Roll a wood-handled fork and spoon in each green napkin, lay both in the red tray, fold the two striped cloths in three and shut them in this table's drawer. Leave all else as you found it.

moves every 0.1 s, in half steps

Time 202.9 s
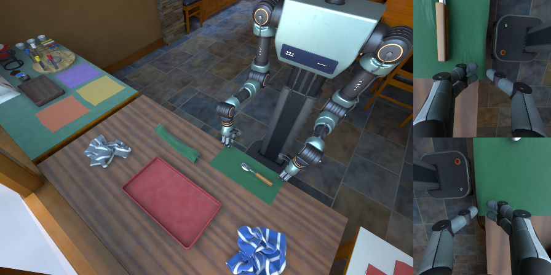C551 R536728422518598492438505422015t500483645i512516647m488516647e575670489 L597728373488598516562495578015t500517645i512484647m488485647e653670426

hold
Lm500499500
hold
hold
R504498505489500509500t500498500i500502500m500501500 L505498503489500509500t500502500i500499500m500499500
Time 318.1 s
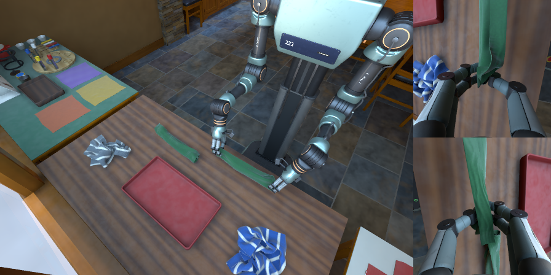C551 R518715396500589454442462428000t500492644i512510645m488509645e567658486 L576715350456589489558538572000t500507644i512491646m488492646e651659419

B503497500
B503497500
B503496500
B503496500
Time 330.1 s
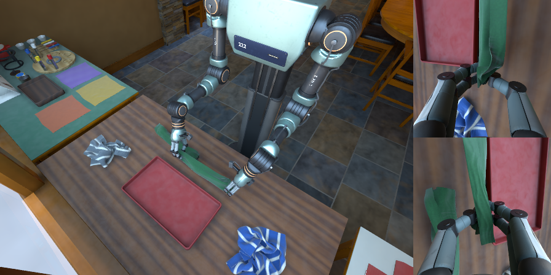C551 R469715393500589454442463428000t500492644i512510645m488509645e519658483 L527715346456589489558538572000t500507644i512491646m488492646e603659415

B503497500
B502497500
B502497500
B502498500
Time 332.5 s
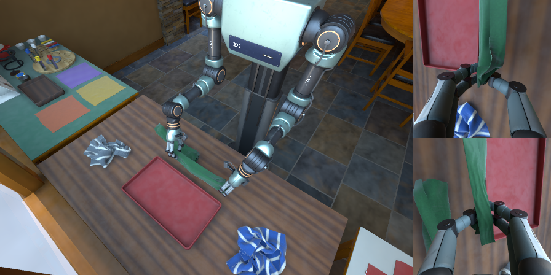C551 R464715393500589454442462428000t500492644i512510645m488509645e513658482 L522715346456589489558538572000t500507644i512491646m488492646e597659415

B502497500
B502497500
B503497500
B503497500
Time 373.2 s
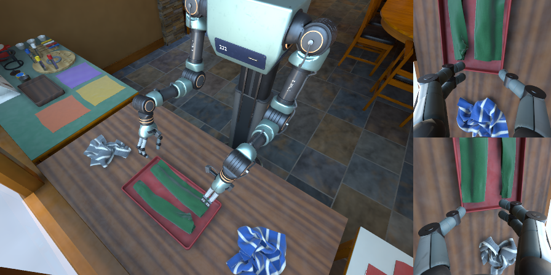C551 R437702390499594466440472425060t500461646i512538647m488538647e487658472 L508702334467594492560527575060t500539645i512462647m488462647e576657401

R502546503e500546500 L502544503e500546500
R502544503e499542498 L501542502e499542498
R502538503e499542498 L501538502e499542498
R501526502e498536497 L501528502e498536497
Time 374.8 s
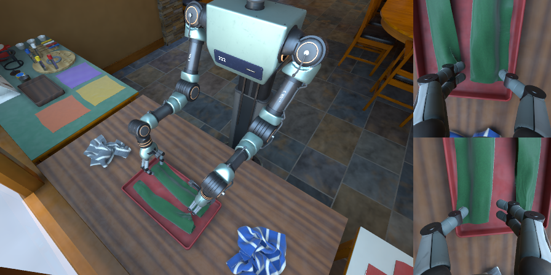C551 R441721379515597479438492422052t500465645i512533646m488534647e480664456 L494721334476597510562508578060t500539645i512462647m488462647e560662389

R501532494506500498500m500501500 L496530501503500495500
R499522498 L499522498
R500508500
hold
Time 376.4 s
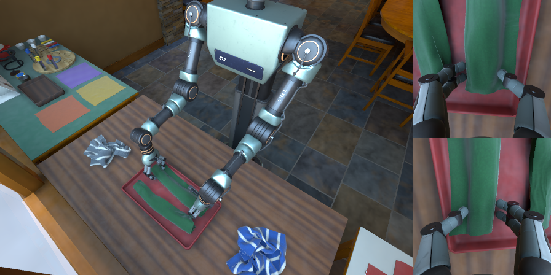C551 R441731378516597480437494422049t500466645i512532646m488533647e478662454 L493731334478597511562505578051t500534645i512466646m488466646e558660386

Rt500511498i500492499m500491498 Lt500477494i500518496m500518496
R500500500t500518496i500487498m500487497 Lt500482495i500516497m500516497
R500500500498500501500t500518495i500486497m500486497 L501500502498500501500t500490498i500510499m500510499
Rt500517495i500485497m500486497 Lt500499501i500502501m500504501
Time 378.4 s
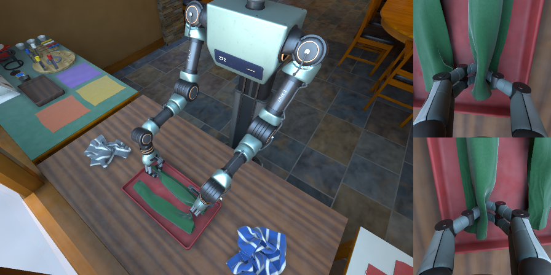C551 R440731378514597479438492422004t500490643i512511645m488511645e479662454 L493731334476597509562508578007t500511642i512487644m488487644e559660387

Ri500496499m500496499 Lt500498500
Rt500504499 Lt500496499i500504499m500504499
R500500500498500501500
Rt500505498 L501498502498500501500
Ri500495499m500495499 Li500504499m500504499
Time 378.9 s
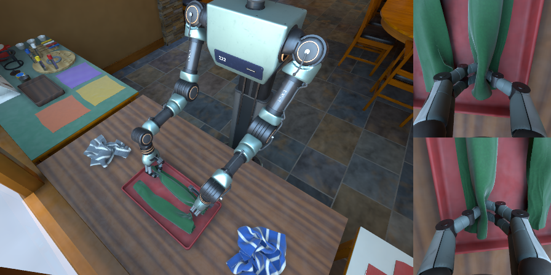C551 R440731378514597478438491422003t500491643i512511645m488511645e479662455 L493731334476597509562508578008t500511643i512487645m488487645e559661387

Rt500507497i500494498m500494498
Rt500509496i500492497m500492497
R501498502497500502500t500511495i500490496m500490496 L501498502497500502500i500505499
R501494502494500505500t500513494i500489496m500489496 L501494502495500504500t500495499
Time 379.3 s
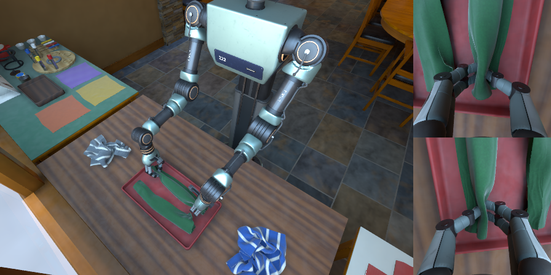C551 R440731378513596477438490422002t500491643i512511645m488511645e479663455 L493731334475597508562510578007t500511643i512487645m488487645e560661388

R500490500494500505500t500515493i500487495m500487495 L503490500495500507500
R497486500492500503500t500514493i500488495m500488495 L502486499493500508500m500505499
R497482500492500503500t500508497i500493498m500493498 L500484497492500506500t500494498i500505498
R496480498492500506500t500505498i500495498m500495498 L500480497494500505500i500506498m500505499
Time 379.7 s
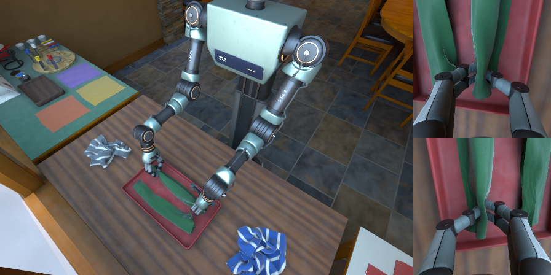C551 R440729378510596473438485423002t500491643i512510646m488510646e481664458 L493729333471596504562516577007t500511644i512488646m488487645e562663391

R496478495492500506500 L500478497495500507500
R496480498491500505500t500506498i500494498 L502480499493500508500m500505498
R495480497488500507500 L500480497490500510500
R493480495483498511500 L498478497485502514500m500505498
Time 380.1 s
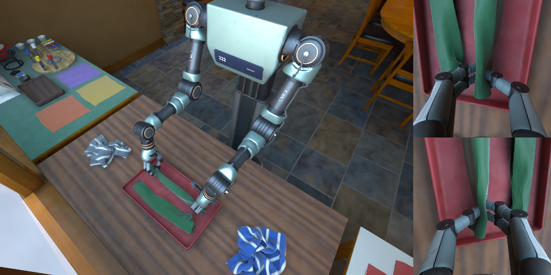C551 R438725376506594466439477424003t500491644i512510646m488510646e483666460 L493725332466594499561523576006t500511644i512488646m488488645e564665394

R493478495481498512500m500494498 L499478496485502517500
R491476492480498510500t500507497 L498478494484500518500
R490476490480500510500 L497476492484500518500
R490478490481500512500 L495478494485502517500
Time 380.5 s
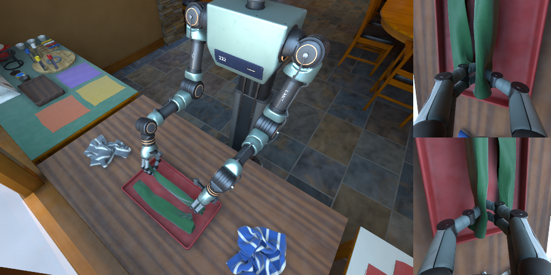C551 R436721374500589454442462428003t500491644i512510646m488510646e485667464 L491721331455589489558538572006t500511644i512488646m488488645e569667399

R493484495486500508500 L498484494490502510500
hold
hold
hold
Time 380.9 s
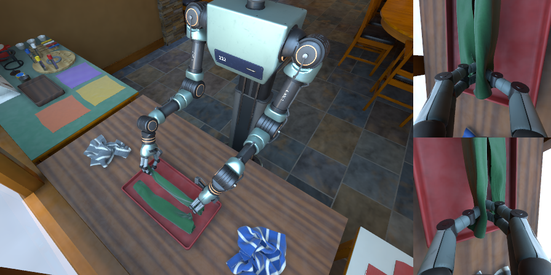C551 R435719373496586449444456430003t500491644i512510646m488510646e486668466 L491719330451586486556544570006t500511644i512488646m488488645e570668400

hold
hold
hold
R496498495497500502500 L495498494495500504500
R490500487492500506500 L489498486492500506500
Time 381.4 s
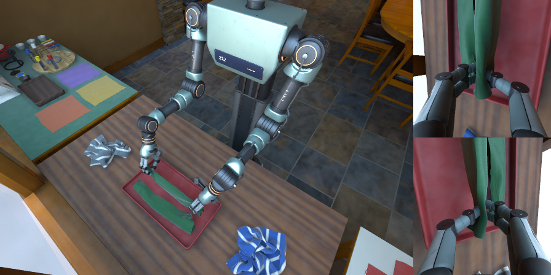C551 R435719372496585447444454431003t500491644i512511646m488510646e486668466 L490719329450585484556546569006t500511644i512488646m488488645e570668400

R488500484489500509500 L486498483491500507500
R490500487490500510500 L488500484489500509500
R494500492490500510500 L491500489489500509500
R498500497491500507500 L498500494489500509500
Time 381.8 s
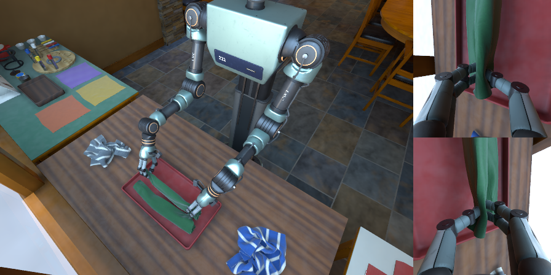C551 R433720369490581442447446434003t500491644i512511646m488510646e487668467 L487719325445581478553554566006t500511644i512488646m488488645e570668400

R500502500492500506500 L502502499492500506500
R500504503492500506500 L502506503494500505500
R502508503494500505500 L502508503494500505500
R502512506495500504500 L504512505494500505500
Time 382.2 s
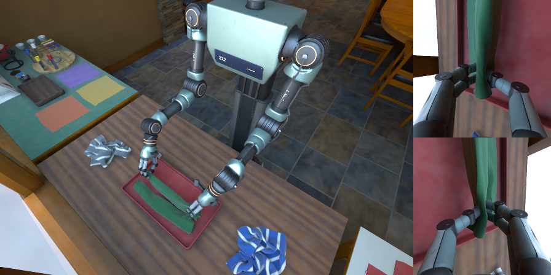C551 R433721369487577438449441437003t500491644i512511646m488510646e488669469 L487721325442577474551559563006t500511644i512488646m488488645e572668402

R504512505495500504500 L504512505495500504500
R505510506495500504500 L504510505495500504500
R505508506 L505508506
R506508508 L506508508
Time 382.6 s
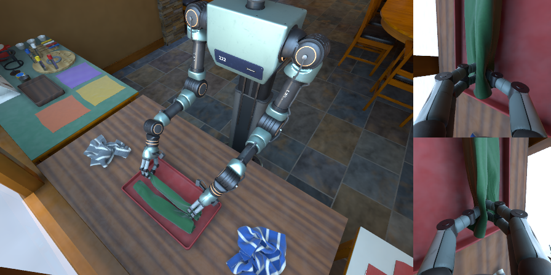C551 R433724370486576436450439438003t500491644i512511646m488510646e489669470 L488724326441576472550561561006t500511644i512488646m488488645e573669403

R507506509502500499500 L507506509502500499500
R509506511 L509506511
R509506511502500499500 L510506513503500498500
R509506511502500499500 L510506513
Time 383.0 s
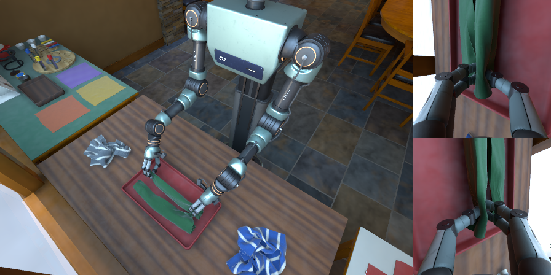C551 R435726372487577437450440438003t500491644i512511646m488510646e490670472 L490726328442577474551560562006t500511644i512488646m488488645e574669405

R511504511 L509504511
R511506511502500499500 L509506511502500499500
R510506510505500496500 L509504511505500496500
R507504509506500495500 L509504511506500495500
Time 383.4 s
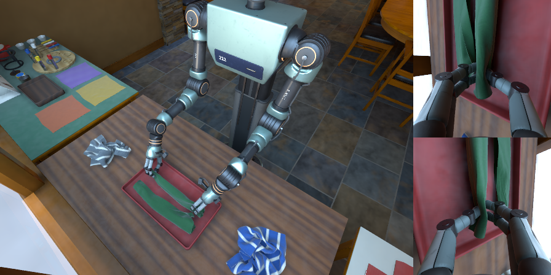C551 R437727374488578438449442437003t500491644i512511646m488510646e492670473 L491727330443578475551558563006t500511644i512488646m488488645e575670406

R507504509508500494500 L506504511508500494500
R509504511508500494500 L506504511508500494500
R510504510508500494500 L507504512508500494500
R510502510508500494500 L509504511508500494500
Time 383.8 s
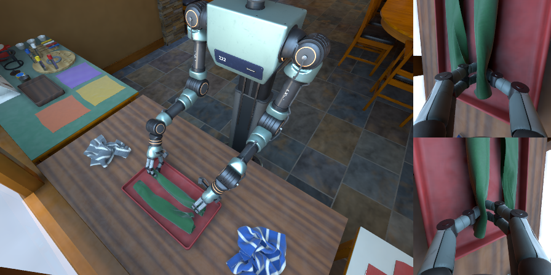C551 R438728376492582443446448433003t500491644i512511646m488510646e491670472 L493729333447582480554551567006t500511644i512488646m488488645e574669405

R509502508508500494500 L507502509508500494500t500493497i500506498
R509502508506500495500 L507502509506500495500
R507502505 L503502508505500496500
R504500505502500499500
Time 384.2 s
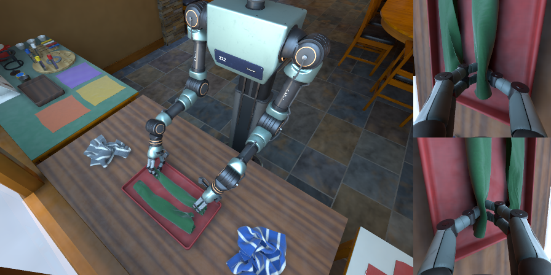C551 R440729377494584446445452431003t500491644i512511646m488510646e491670471 L493729334449585483556547569006t500511644i512488646m488488645e574669405

L501498502
hold
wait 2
R500498500 L500498500
R499500498 L500500500
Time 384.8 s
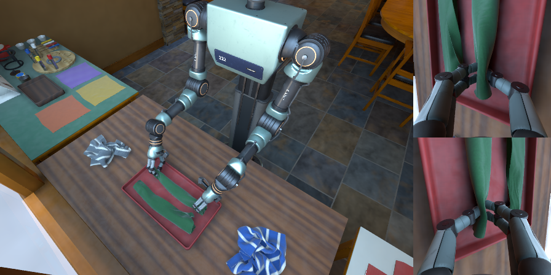C551 R440729377494584447445453431003t500491644i512511646m488510646e491670471 L493729334449585483556547569006t500511644i512488646m488488645e573669405

hold
hold
hold
R501496502500500497500t500506498 L500498500502500499500t500494498
R500496500503500495500t500501499i500498499m500499499 L500498500503500498500i500505499m500504499
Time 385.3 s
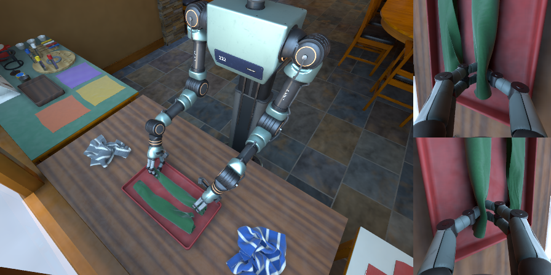C551 R440729377495585447444453431003t500491644i512510646m488510646e491670471 L493730334450585484556546569006t500511644i512488646m488488645e573669404

R500498500506500495500t500495501i500503500m500503500 L500496500505500496500t500497499i500503499m500502500
R500498500506500495500t500493501i500505500m500505500 L500498500506500495500t500503500i500498500m500497500
R501498502506500495500t500489501i500509501m500509501 L502496499506500495500t500508501i500494501m500494501
R500496500505500496500t500494501i500505501m500505501 L502496499506500495500t500507501
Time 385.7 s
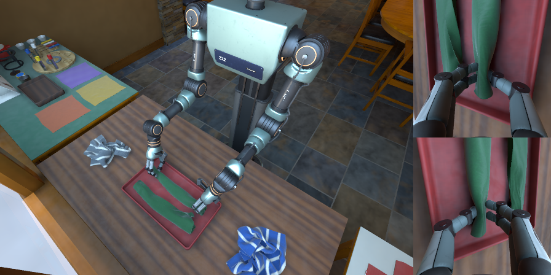C551 R439729377498587451443458429014t500484645i512515646m488515646e489669469 L493730334452587487557542571011t500514645i512486646m488486646e572669402

R500496500505500496500t500493500i500507500m500507500 L501496502506500495500t500509501i500492501m500492501
R501496502506500495500i500504500m500504500 L501498502505500496500t500504500i500496500m500496500
R501496502506500495500t500494500i500506500m500506500 L500496500505500496500t500506500i500494500m500493500
R500496500505500496500t500497500 L500496500505500496500t500503500m500497500
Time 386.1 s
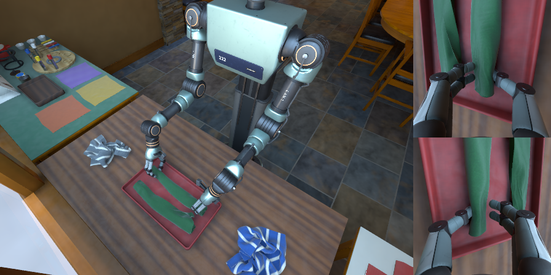C551 R439729377501589454442463428027t500477645i512521647m488521646e487668467 L493729333455589491558537572026t500522645i512479647m488479646e570668400

R500498500505500496500t500495500i500506500m500505500 L501496502505500496500t500506500i500494500m500494500
R501496502505500496500i500504500m500504500 L501498502505500496500t500504500i500496500
R501496502505500496500t500495500i500505500m500505500 L501496502505500496500t500505500i500495500m500494500
R500496500505500496500m500504500 L501496502505500496500m500496500
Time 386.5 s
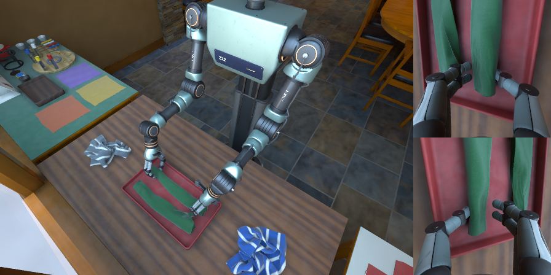C551 R439729377503590457441467427037t500472645i512527647m488526647e485668465 L493729334458590494559533574037t500528646i512474647m488473647e569667398

R500496500505500496500t500495500i500505500m500505500 L501496502505500496500t500505500i500495500m500495500
R501496502505500496500 L500496500506500495500
R501496502505500496500t500495500i500505500m500505500 L500494500506500495500t500505500i500495500m500495500
R501494502505500496500 L500494500505500496500
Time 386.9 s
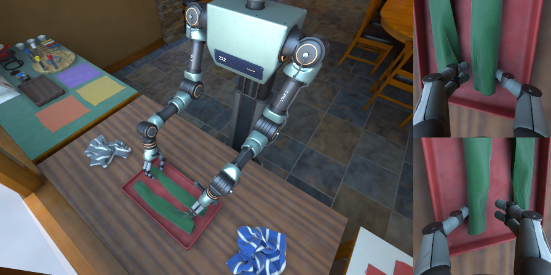C551 R439729377505591460440471426046t500468645i512531647m488531647e484667463 L493729333460592497560529575046t500532646i512469647m488469647e567666396

R500494500505500496500t500496500i500505500m500505500 L501496502505500496500t500504500i500495500m500495500
R500494500505500496500t500496500 L501494502505500496500t500504500
R501492502505500496500i500503500m500503500 L501490502505500496500i500496500m500497500
R501488502505500496500t500497500i500503500m500503500 L500488500502500496500t500503500i500497500m500497500
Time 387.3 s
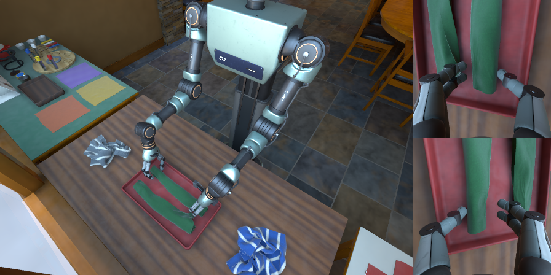C551 R439728377508593463439475425055t500463645i512535647m488535647e482666462 L493728334463593500561524576055t500537646i512465647m488464647e566665394

R500482500506500498500 L501482502502500496500
R500476500t500498500i500503500m500503500 L500476503502500496500t500503500i500498500m500497500
R503470500504500499500i500502500 L500470500503500495500t500502500i500498500m500498500
R503468500505500496500t500498500i500502500m500502500 L500468500t500502500i500497500m500498500
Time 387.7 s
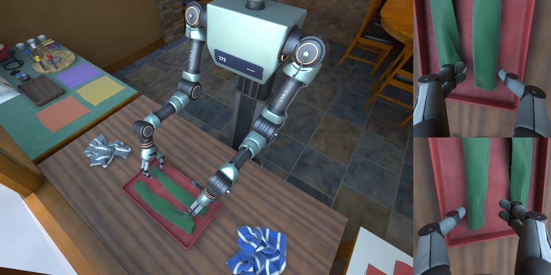C551 R439724377509594467439479424061t500461645i512538647m488538647e482665460 L493724333466594502562520576061t500540645i512462647m488462647e564665393

R500464500505500496500 L500464500503498498500
R499460498504500499500t500498500i500502500m500502500 L498462501505500496500t500502500i500498500m500498500
R496452495504500499500t500498500 L495452497503500495500
R493444491506500498500t500498500i500503500m500503500 L493444491503500495500t500502500i500498500m500497500
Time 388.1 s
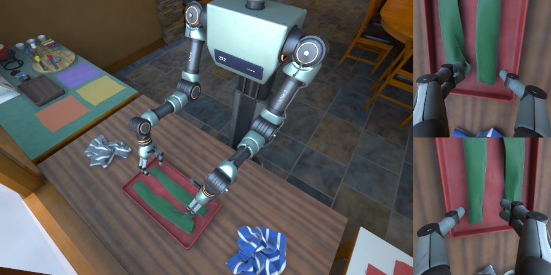C551 R439716376511595470438483423064t500459645i512540647m488540647e481664457 L493716333469595504562517577064t500541645i512460647m488460646e562663392

R486434485506500498500t500498500i500502500m500502500 L488434484502500496500t500502500m500498500
R485432481504500499500 L484430480502500496500
R489450486 L489452486
R496480495 L496480495
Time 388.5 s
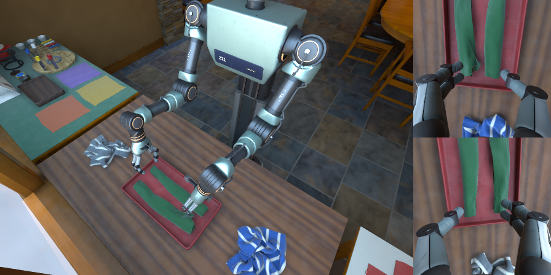C551 R436704373512596473438485423067t500457645i512542647m488542647e477660452 L490704329471596506562514577067t500543645i512459647m488458646e557660387

R501496502
hold
hold
hold
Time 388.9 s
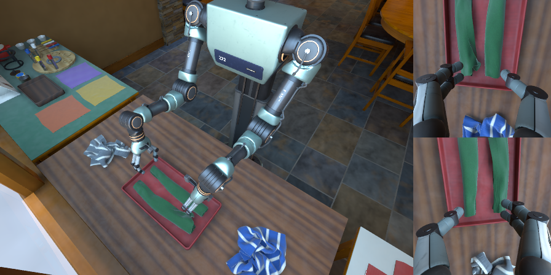C551 R436703373512596473438486423067t500457645i512542647m488542647e477660451 L490703329471596506562514577068t500543645i512459647m488458646e557659387

B504500500
B515500500
B529499500
B539499500
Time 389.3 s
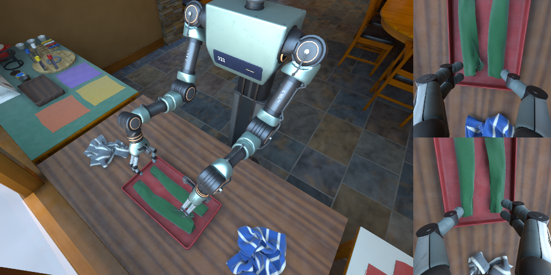C551 R433702369511595472438485423067t500457645i512542647m488542647e473660447 L487703326471595505562515577068t500543645i512459647m488458646e554659382

R494504492502500499500 B539499500
B531500500
B516500500
hold
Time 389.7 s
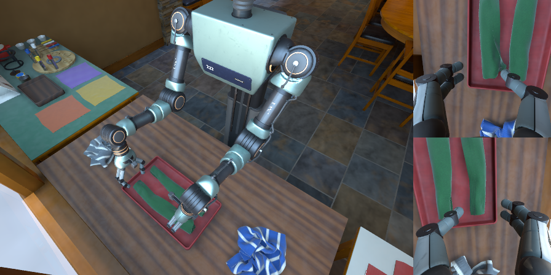C551 R423705356512596474438487423067t500457645i512542647m488542647e465660437 L477705313472596506562513577068t500543645i512458647m488458646e546660372

hold
hold
hold
hold
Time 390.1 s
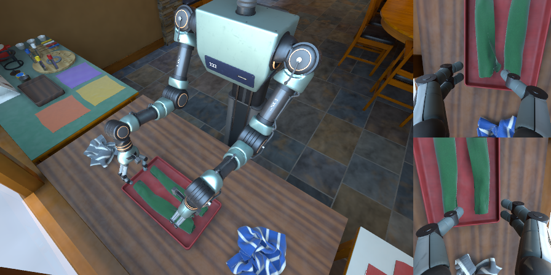C551 R426703360512595473438485423067t500457645i512542647m488542647e465660438 L479703317471596505562515577068t500543645i512458647m488458646e546660373

hold
hold
hold
hold
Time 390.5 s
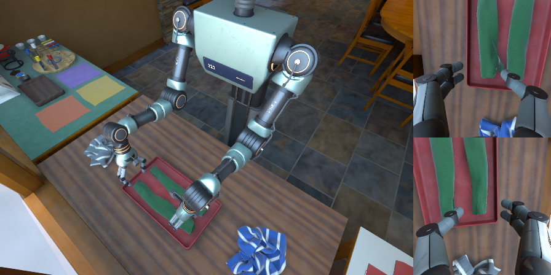C551 R425703358512596473438486423067t500457645i512542647m488542647e465660437 L478704315471596506562514577068t500543645i512458647m488458646e546660373

R502498503 L502498503
R500504500 L500504500
R499514498e498514497 L499514498e498514497
R500530500e498532497 L500530500e498532497
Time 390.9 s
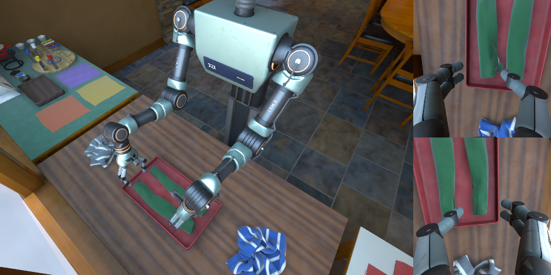C551 R425704359512596473438486423067t500457645i512542647m488542647e465661437 L478704316471596506562514577068t500543645i512458647m488458646e546660373

R501544502e499544498 L502544503e499544498
R501548502e499544498 L501548502e500544497
R502546503e499544498 L501546502e500544497
R501534502e498542497 L501534502e498542497
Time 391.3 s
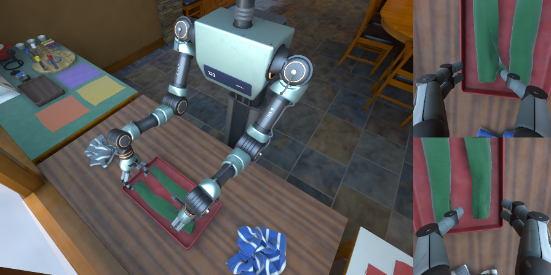C551 R425714358512596473438486423067t500457645i512542647m488542647e465671437 L478714316471596506562514577068t500543645i512458647m488458646e546670373

R501516502e498524497 L501516502e498524497
hold
hold
hold
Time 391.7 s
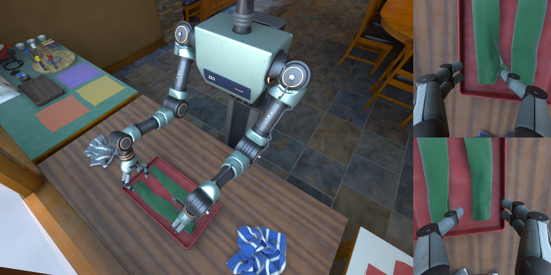C551 R425717358512596473438486423067t500457645i512542647m488542647e465674437 L478717315471596506562514577068t500543645i512458647m488458646e546673373

hold
R507498499501500494500t500498500i500503500m500503500 L499498508504500499500t500502500i500497500m500497500
R515496496504500489500t500496500i500504500m500504500 L497496515512500499500t500504500i500496500m500496500
R518496496506500488500t500496500i500504500m500504500 L493496521514500499500t500504500i500495500m500496500
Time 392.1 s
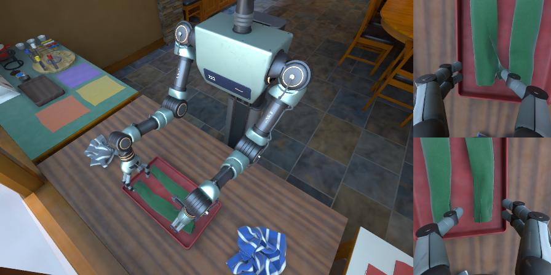C551 R426717358515595474438489423071t500456645i512544647m488544647e464673436 L478717317472595509562511578071t500544645i512457647m488456647e546673372

R519498495505500486500t500496500i500503500m500503500 L495496519514500499500t500504500m500497500
R519496495505500486500t500496500i500504500m500504500 L494496522516500498500t500504500i500496500m500496500
R518496496505500486500t500496500i500504500m500504500 L496496521516500498500t500504500i500496500m500496500
R519496495505500486500t500496500i500505500m500505500 L493496521514500499500t500504500i500496500m500495500
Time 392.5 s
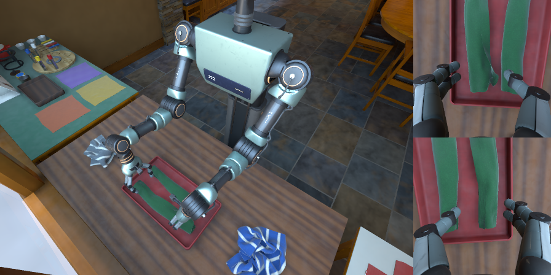C551 R430716357524594478437498422080t500451645i512548647m488548647e463671434 L477717321473594520562501578080t500549646i512452647m488452647e544671370

R519498495506500485500t500497500 L495496519513500497500t500503500i500497500
R519496495506500485500t500496500i500504500m500504500 L493496521514500499500t500504500i500496500m500496500
R518496496505500486500 L493498521514500499500
R519496495505500486500t500495500i500505500m500505500 L495498519514500499500t500505500i500495500m500495500
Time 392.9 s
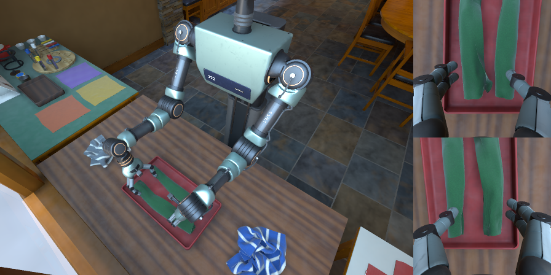C551 R434716356534592481437507423088t500447645i512552647m488552647e461669431 L475716325474592529562493578088t500553646i512448647m488448647e542669369

R519498495505500486500t500497500i500503500m500503500 L495496519516500498500t500503500i500497500m500497500
R519496495505500486500t500495500i500505500m500505500 L494496522516500498500t500505500i500495500m500495500
R518498496506500488500 L495496519513500497500
R512496499 L497496512507500499500
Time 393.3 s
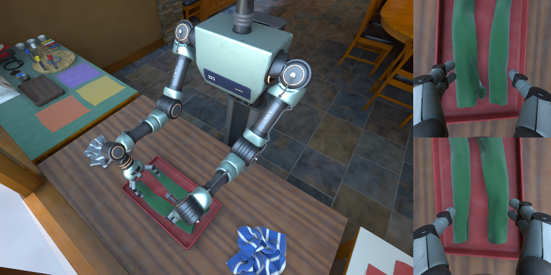C551 R437716355543589485438516423098t500442646i512557647m488557647e459666429 L474716329476589538562484577098t500558646i512443647m488443647e541668367

R506498501500500497500 L501498507
hold
hold
R501504502 L498504504
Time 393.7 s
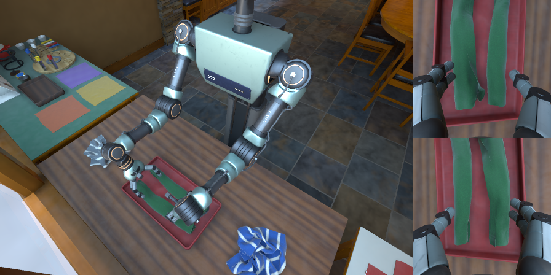C551 R438716354544589485439517423099t500441646i512558647m488558647e459666428 L474716330476589539562483577100t500559646i512442647m488442647e541668367

R501512502 L496510508
R502514503 L496512511
R502512503 L497512512
R504510505 L500510513
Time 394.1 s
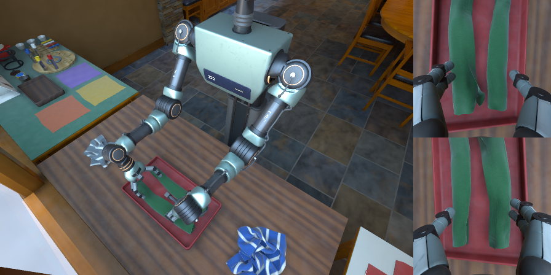C551 R438719355544589485439517423100t500441646i512558647m488558647e459666429 L472718332476589539562483577100t500559646i512442647m488442647e540668368

R504510505 L501508512
R505510506 L503506510
R505508506 L503506510
R505504506 L505506509
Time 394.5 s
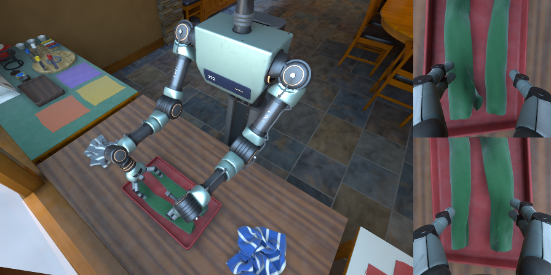C551 R439721355544589485439517423100t500441646i512558647m488558647e460667429 L473720334476589539562483577100t500559646i512442647m488442647e541669370

R506502508 L507504509
R509502511 L507502509
R510502513 L509502511
R510502513 L510504513
